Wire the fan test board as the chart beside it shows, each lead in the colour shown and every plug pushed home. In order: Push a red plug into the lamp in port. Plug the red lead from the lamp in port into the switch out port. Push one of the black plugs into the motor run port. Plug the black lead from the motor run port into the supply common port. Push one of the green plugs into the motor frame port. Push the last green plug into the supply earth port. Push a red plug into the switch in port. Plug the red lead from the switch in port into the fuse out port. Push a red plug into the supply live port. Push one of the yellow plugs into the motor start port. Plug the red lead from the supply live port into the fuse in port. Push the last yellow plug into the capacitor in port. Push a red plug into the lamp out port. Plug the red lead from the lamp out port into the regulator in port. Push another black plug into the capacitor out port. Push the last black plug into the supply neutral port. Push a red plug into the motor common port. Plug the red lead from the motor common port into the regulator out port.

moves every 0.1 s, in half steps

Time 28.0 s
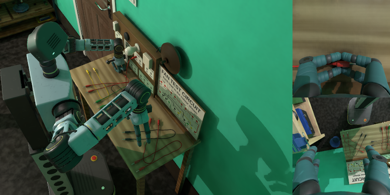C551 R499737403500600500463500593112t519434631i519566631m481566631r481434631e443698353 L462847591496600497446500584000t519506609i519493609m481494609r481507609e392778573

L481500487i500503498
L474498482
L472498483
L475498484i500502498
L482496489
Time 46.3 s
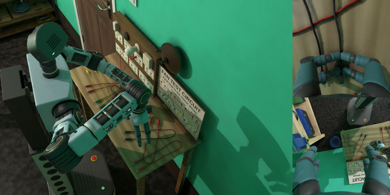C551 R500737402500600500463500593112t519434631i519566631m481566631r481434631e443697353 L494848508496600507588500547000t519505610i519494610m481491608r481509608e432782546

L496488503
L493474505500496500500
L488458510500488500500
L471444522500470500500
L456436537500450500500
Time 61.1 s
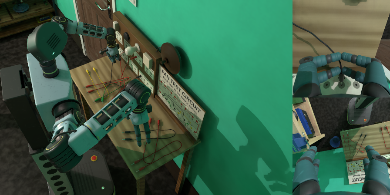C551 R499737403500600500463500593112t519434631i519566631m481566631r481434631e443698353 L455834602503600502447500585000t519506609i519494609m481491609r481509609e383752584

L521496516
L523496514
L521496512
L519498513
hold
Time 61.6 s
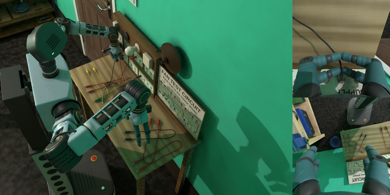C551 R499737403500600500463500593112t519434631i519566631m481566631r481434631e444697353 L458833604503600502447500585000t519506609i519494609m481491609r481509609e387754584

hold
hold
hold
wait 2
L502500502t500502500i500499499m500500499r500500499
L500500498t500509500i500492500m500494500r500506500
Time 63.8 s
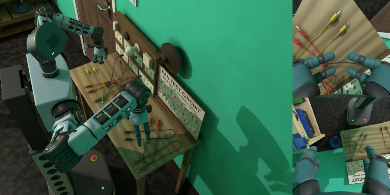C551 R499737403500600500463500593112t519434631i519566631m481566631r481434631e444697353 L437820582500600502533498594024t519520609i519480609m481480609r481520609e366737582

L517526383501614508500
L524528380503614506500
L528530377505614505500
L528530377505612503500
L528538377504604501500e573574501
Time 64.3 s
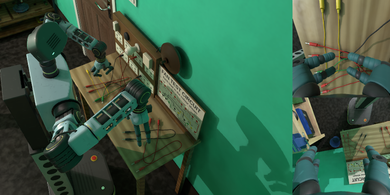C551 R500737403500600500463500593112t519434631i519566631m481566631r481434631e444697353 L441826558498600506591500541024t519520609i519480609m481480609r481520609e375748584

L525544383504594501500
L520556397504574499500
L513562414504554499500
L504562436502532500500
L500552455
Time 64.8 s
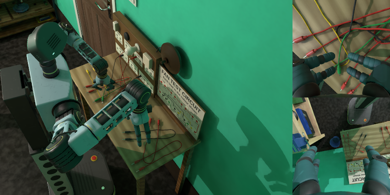C551 R500737403500600500463500593112t519434631i519566631m481566631r481434631e443697353 L444837538501600509600500493024t519520609i519480609m481480609r481520609e388762582

L497538472
L497524484
hold
hold
hold
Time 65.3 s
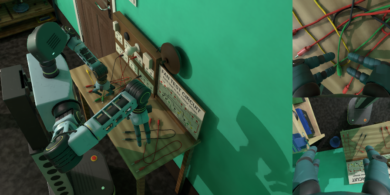C551 R500737403500600500463500593112t519434631i519566631m481566631r481434631e443697353 L444842535501600509599500490024t519520609i519480609m481480609r481520609e390766580

hold
L498500488494490499500i500501500
L497502474488480500500t500498499i500503498m500503498r500497498
L498504454479462498500t500499500i500501500m500501500r500499500
L497506438473448497500t500498500i500502499m500503499r500497499
L495510432471442495500t500498499i500504498m500504498r500496498
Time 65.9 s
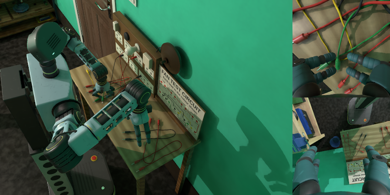C551 R500737403500600500463500593112t519434631i519566631m481566631r481434631e443697353 L444843529501600500600499507021t519519609i519482608m481482608r481519608e390768579

L496514436473446495500t500499500i500501500m500501500r500499500
L495518452481462495500t500500501i500499501m500499501r500501501
L497522472489478498500
L498522488
L497518496
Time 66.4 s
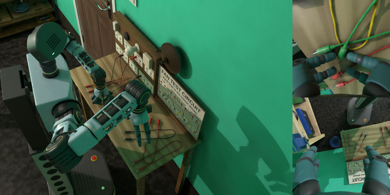C551 R499737403500600500463500593112t519434631i519566631m481566631r481434631e444697353 L443846519504599489595500532020t519518609i519482609m481482609r481518609e389771577

L498510498
hold
hold
Lt500495500i500504500m500505500r500495500
hold
Li500504501
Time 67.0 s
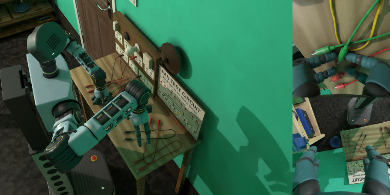C551 R500737402500600500463500593112t519434631i519566631m481566631r481434631e444697353 L443847519504599489594500533014t519514608i519484608m481485609r481515609e389771577

L498504500t500496501i500504501m500505500r500495500
Lt500501501i500499501m500505500r500495500
Lm500505500
Lm500505501r500495501
Lm500505500r500495500
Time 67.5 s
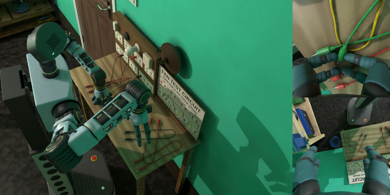C551 R500737402500600500463500593112t519434631i519566631m481566631r481434631e444697353 L443847519504599489594500533011t519513608i519486608m481491609r481509609e389772577

Lm500505500r500495500
Lt500500501i500501501m500501499r500499499
Lt500498500i500503499m500502497r500498497
hold
Li500503499m500503497r500497497
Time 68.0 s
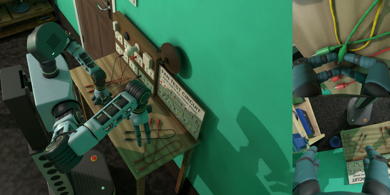C551 R500737402500600500463500593112t519434631i519566631m481566631r481434631e444697353 L444847519504599489594500533010t519512608i519486607m481494608r481507608e389772577

Li500503499
hold
hold
L498500498498502498500
L497498494498506498500
L495494483500518498500
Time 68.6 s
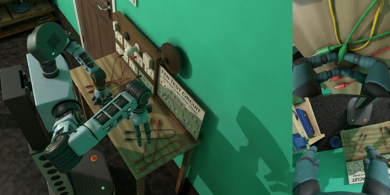C551 R500737403500600500463500593112t519434631i519566631m481566631r481434631e444697353 L443847519504599488595500531009t519512608i519487608m481494608r481506608e389771577

L495494471500530500500
L495494460500540500500
L494498456500542500500
L493500463500536500500
L495502474500526500500
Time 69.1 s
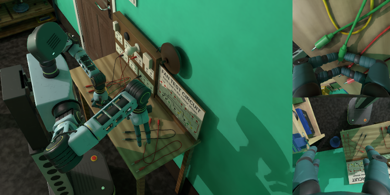C551 R500737402500600500463500593112t519434631i519566631m481566631r481434631e444697353 L442847511501599487600500507010t519513608i519487608m481494608r481506608e393774575

hold
L497502492500508500500
L497500496i500502500m500502499r500499500
Li500501500
hold
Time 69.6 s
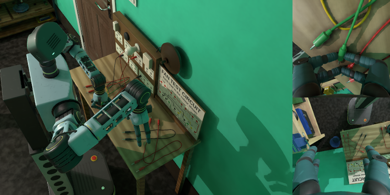C551 R500737403500600500463500593112t519434631i519566631m481566631r481434631e443697353 L442847510501599487600500502010t519512608i519487609m481494608r481507608e394775575

Li500502499r500498499
Lm500502499
Lt500499500i500501500m500501500r500499500
Lt500501500i500499500m500499500r500501500
Lt500503500i500497500m500497500r500503500
Lt500505500i500495500m500495500r500505500
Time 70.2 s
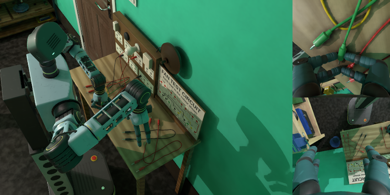C551 R500737403500600500463500593112t519434631i519566631m481566631r481434631e444697353 L442847510501599487600500502012t519514609i519485609m481492609r481508608e394775575

Lt500508500i500492500m500488500r500512500
Lt500505500i500496500r500511501
hold
Lm500496500
L498498500
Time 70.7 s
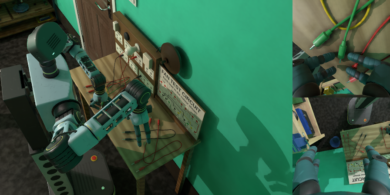C551 R500737403500600500463500593112t519434631i519566631m481566631r481434631e444697353 L442847510501599487600500502024t519520609i519480609m481481609r481519609e394775575

L498494500
L498488502500498500500r500501500
L497482505502498500500
L496478513504492499500
L495478525510488500500
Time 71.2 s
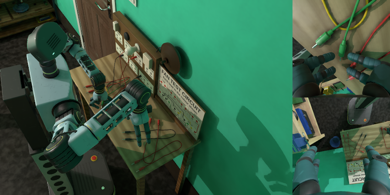C551 R500737403500600500463500593112t519434631i519566631m481566631r481434631e444697353 L442844511501599488600499503024t519520609i519480609m481480609r481520609e394774575

L493480540516478501500
L492486554521472504500
L491492561523468506500
L491496561523468506500
L493498548519474505500
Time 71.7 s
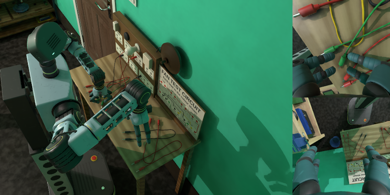C551 R500737403500600500463500593112t519434631i519566631m481566631r481434631e444697353 L441842521500600501598500521024t519520609i519480609m481480609r481520609e392772577

L494498536515482503500
L496500521511488502500
L496500511
hold
hold
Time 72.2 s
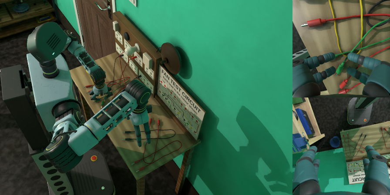C551 R500737403500600500463500593112t519434631i519566631m481566631r481434631e444697353 L440842526498600508595500530024t519520609i519480609m481480609r481520609e392771577

hold
L503506504504512501500t500499500i500501500m500501500r500498500
L507514507507524503500i500502499m500502499r500498499
L510522508511530504500t500500501i500500501m500500501r500499500
L509528506511528504500t500499500i500503499m500503499r500497499
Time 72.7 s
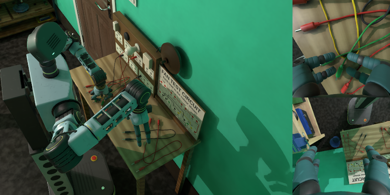C551 R500737403500600500463500593112t519434631i519566631m481566631r481434631e444697353 L442844527497599513598500519023t519520609i519481609m481481609r481519609e393772577

L505526503509520502500t500500501i500500501m500500501r500500501
L500520502t500499500
L498512500
Lr500501500
hold
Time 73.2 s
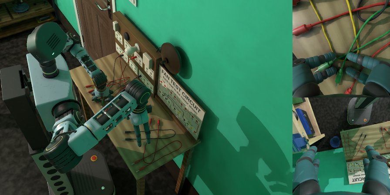C551 R499737402500600500463500593112t519434631i519566631m481566631r481434631e443697353 L442847527498599515599500512021t519519609i519481609m481482608r481518608e395774575

hold
Lr500501501
L498504500
Lr500501502
Lt500495500i500505500m500504501r500496501
hold
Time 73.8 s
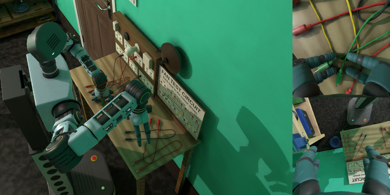C551 R499737402500600500463500593112t519434631i519566631m481566631r481434631e444697353 L442847527498599515599500512020t519518609i519482609m481482608r481518608e395774575

Lt500495500i500505500m500504501r500496501
Lt500495500i500505500m500504501r500496501
Lt500495500i500505500m500504501r500496501
Lt500495500i500505500m500504501r500496501
Lt500495500i500505500m500504501r500496501
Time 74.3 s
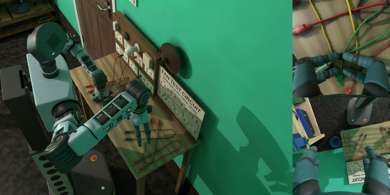C551 R500737402500600500463500593112t519434631i519566631m481566631r481434631e444697353 L442847527498599515599500512004t519510609i519490609m481489608r481511608e395774575

Lt500495500i500505500m500504501r500496501
Lt500495500i500505500m500499501r500501501
Lt500495500i500505500
Lt500494499i500506499
Li500507498
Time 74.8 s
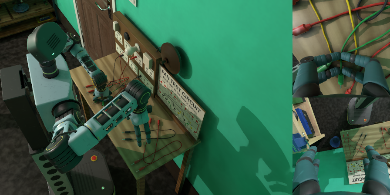C551 R500737402500600500463500593112t519434631i519566631m481566631r481434631e444697353 L442847527498599515599500512000t519505611i519493611m481490608r481510608e395774575

Lt500497497i500504496m500501500r500499500
Lt500496496i500507494m500504499r500496499
hold
hold
hold
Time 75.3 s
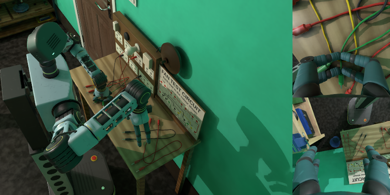C551 R500737402500600500463500593112t519434631i519566631m481566631r481434631e444697353 L442847527498599515599500512000t519505610i519493611m481491608r481509608e395774575

hold
L496496501
L496488501
L498474500
L498462500
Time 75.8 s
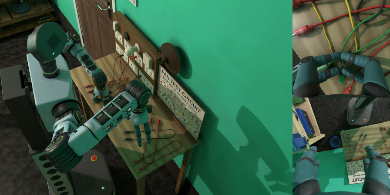C551 R500737403500600500463500593112t519434631i519566631m481566631r481434631e444698353 L442845528498599516599500512000t519505610i519493611m481491608r481509608e395773576

L498462500
L498470500
L500482500
L498490500
L498496500
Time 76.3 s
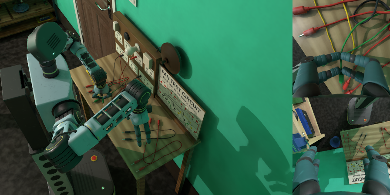C551 R500737403500600500463500593112t519434631i519566631m481566631r481434631e443697353 L442840528498599516599500512000t519505610i519493611m481491608r481509609e395772577

hold
hold
L502494502498492498500
L509488506497482496500
L519476513497464492500
L530464517498446488500
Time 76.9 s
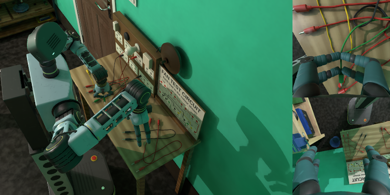C551 R500737403500600500463500593112t519434631i519566631m481566631r481434631e443697353 L444838529498599514597498524000t519505610i519493611m481491608r481509609e395771577

L540454521497426484500
L551448523498412480500
L558446526500404480500
L560446526504400479500
L562448525508398478500
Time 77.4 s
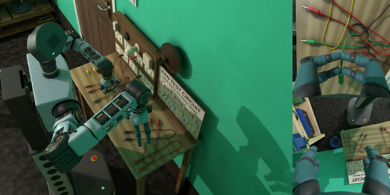C551 R500737403500600500463500593112t519434631i519566631m481566631r481434631e443697353 L455827533503599514564487576000t519505610i519493611m481491608r481509609e397770577

L563452521510396480500m500503498
L567462520513396481500
L569476520515396483500
L571504519517398485500e572526460
L571530519520400486500e576520458
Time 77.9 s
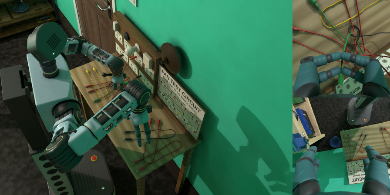C551 R500737403500600500463500593112t519434631i519566631m481566631r481434631e443697353 L469823538500597525496475597000t519505610i519493611m481491608r481509609e408775572

L571554521519408490500e574520452
L571564523519420492500
L568558526513440495500
L560544528509460496500
L547526526506478497500
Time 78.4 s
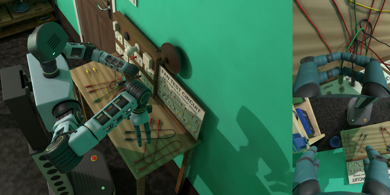C551 R500737402500600500463500593112t519434631i519566631m481566631r481434631e443697353 L483833542489594532452467581000t519505610i519493611m481491608r481509609e421779562

L535512524
L521504516
L512502510
hold
hold
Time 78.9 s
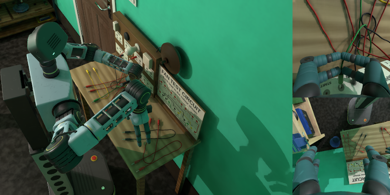C551 R500737402500600500463500593112t519434631i519566631m481566631r481434631e443698353 L487834545489594533449466579000t519505610i519493611m481491608r481509609e424778559

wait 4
L496500503
hold
hold
hold
L500498502497494505500
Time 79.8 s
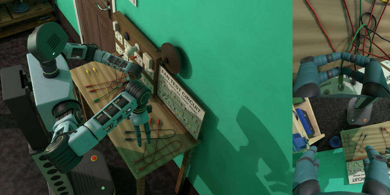C551 R500737402500600500463500593112t519434631i519566631m481566631r481434631e443698353 L487835545489594533450466580000t519505610i519493611m481491608r481509609e424778560

L503498504496490509500
L507498507494488511500
L512498510494490511500
L514498512
L516496511498498500500
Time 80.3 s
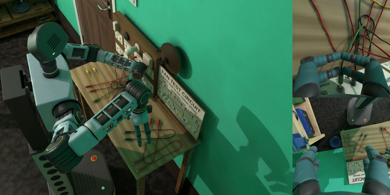C551 R500737402500600500463500593112t519434631i519566631m481566631r481434631e443698353 L489835546481594529447465577000t519505610i519493611m481491608r481509609e428777557

L516494511505502493500
L518492511508504486500
L521492512510506486500
L521492514506504489500
L521496516505502493500
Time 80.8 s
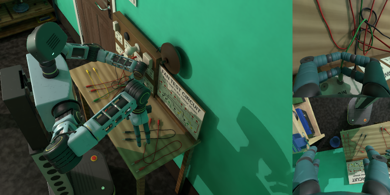C551 R499737402500600500463500593112t519434631i519566631m481566631r481434631e443698353 L493833548487594533446466577000t519505610i519493611m481492608r481508608e429776557

L517498513
L512500512
hold
hold
hold
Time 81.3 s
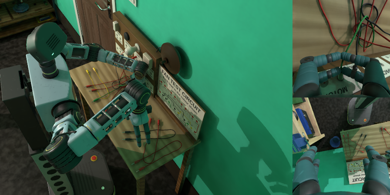C551 R499737402500600500463500593112t519434631i519566631m481566631r481434631e444697353 L495833549489593534446466577000t519505610i519493611m481492608r481508608e430776557

hold
L503500506
L501500506t500501498i500502497m500499500r500501499
L499500504t500509499i500493498m500493501r500507500
L494500501t500512499i500487499m500489501r500511501
L489498496t500513500m500488502r500511502
L482498491t500510500i500491500m500490501r500507501
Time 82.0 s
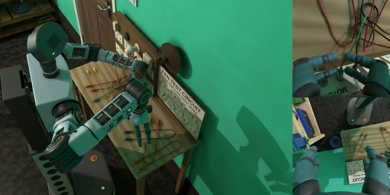C551 R500737403499600500463500593112t519434631i519566631m481566631r481434631e444697353 L495833549489593534446466577015t519516609i519484609m481483609r481517609e429776557

L477492484m500496500
L472486481t500502500m500499500
L469478475498496500500
L466468470498486500500t500499500
L461454466496468499500e496490513
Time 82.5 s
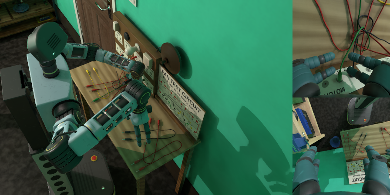C551 R500737402500600500463500593112t519434631i519566631m481566631r481434631e443698353 L490830545489594533444466576025t519521609i519480609m481479609r481520609e426777559

L455442464494450499500e500478520
L451432464489428498500e502462530
L447428465487410496500e497454537
L446438469487398494500e485462537
L446454471489392494500e471484532
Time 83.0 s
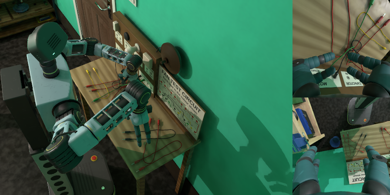C551 R500737402500600500463500593112t519434631i519566631m481566631r481434631e443698353 L480818538479596519414473543024t519520609i519480609m481480609r481520609e425771565

L446480473488390492500
L447502475490388490500
L447520477492388487500
L448532481494388487500
L446538484497390486500
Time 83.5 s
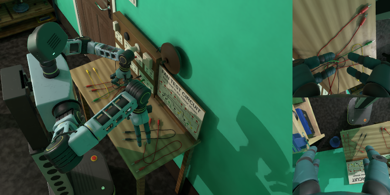C551 R500737402500600500463500593112t519434631i519566631m481566631r481434631e443698353 L470818532482598497406482471024t519520609i519480609m481480609r481520609e413775570

L446538486499390486500
L445538488502390487500
L443538490504390487500
L440538493506390489500
L438540493508390488500
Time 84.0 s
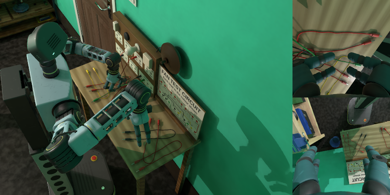C551 R500737403499600500463500593112t519434631i519566631m481566631r481434631e443698353 L459826530498599490451490413024t519520609i519480609m481480609r481520609e394778573

L434542494510390490500e418492505
L434544496511392492500
L436548494511402494500
L440550493509416496500
L450548493508438497500
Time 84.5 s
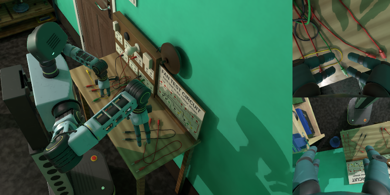C551 R499737403500600500463500593112t519434631i519566631m481566631r481434631e444697353 L447835529508600499520498402024t519520609i519480609m481480609r481520609e379778572

L462542495506460499500
L475530495504478499500
L483520497
L491510498
hold
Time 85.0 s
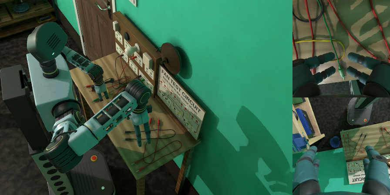C551 R500737403500600500463500593112t519434631i519566631m481566631r481434631e444697353 L442841529508600504538500407024t519520609i519480609m481480609r481520609e375779571

hold
hold
L492508499i500501500m500501500r500499500
L486516501t500499500
L484526501
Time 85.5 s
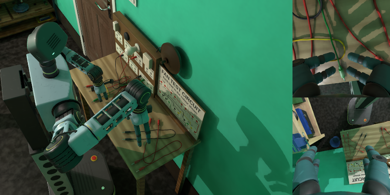C551 R500737403500600500463500593112t519434631i519566631m481566631r481434631e444697353 L441843529508600504538500407023t519520609i519480609m481480609r481520609e375779571

L486530501
L490528500
L494520499
L498512500
hold
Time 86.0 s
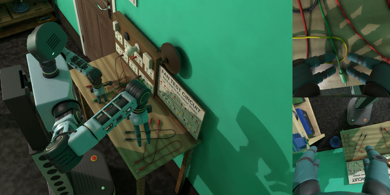C551 R499737402500600500463500593112t519434631i519566631m481566631r481434631e444697353 L440847529508600504538500407022t519519609i519481609m481481609r481519608e373779570

hold
hold
Lt500495500i500505500m500504501r500496501
hold
Lt500495500i500505500m500504501r500496501
Lt500495500i500505500m500504501r500496501
